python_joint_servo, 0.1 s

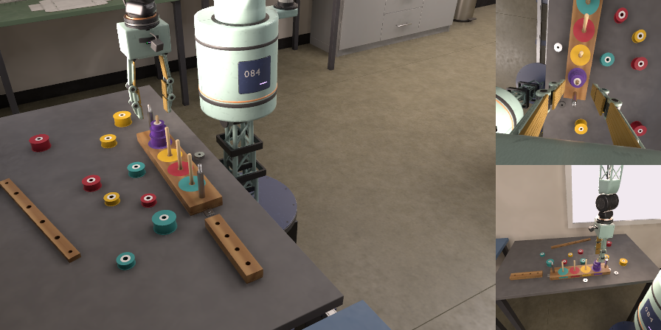R joints 60 37 145 0 -2 -61, 258 -400 947, 0 -1 -100, 2 -100 1, 71. Torso joints 235. Base. Camera 1492 -731 1574, -74 38 -56, 46 89 -1
arm.servo_j([1.052, 0.640, 2.525, -0.003, -0.030, -1.073])
arm.gripper.move(0.071)
torso.move(0.235)
base.move(0.000, 0.000, 0.000)

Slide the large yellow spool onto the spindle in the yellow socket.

arm.servo_j([1.141, 0.606, 2.524, -0.033, 0.012, -1.130])
